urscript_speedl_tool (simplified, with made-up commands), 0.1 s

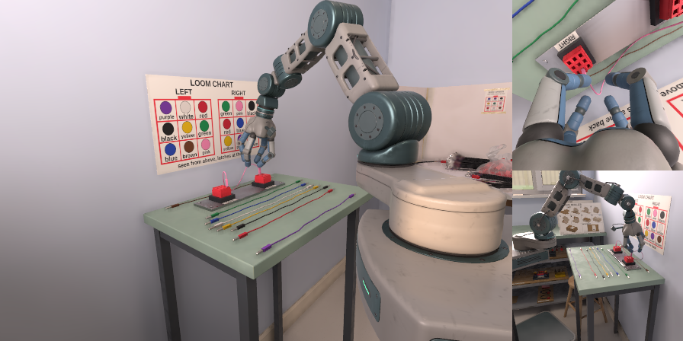R -18 175 956, -27 95 14, -85 -31 44, 40, tips 0 -28 156, 31 0 158, 0 31 157, -31 0 157. Base. Camera 1120, -1 22 98, 100 4 0

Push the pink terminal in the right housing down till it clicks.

speedl(in_tool([0.007, -0.029, 0.053, 0.00, 0.00, 0.00]), a=5)
rq_move(185)
set_thumb([0.000, -0.009, 0.005])
set_index([0.000, 0.000, 0.000])
set_middle([0.000, 0.000, 0.000])
set_ring([0.000, 0.000, 0.000])
set_base([0.000, 0.000, 0.00])
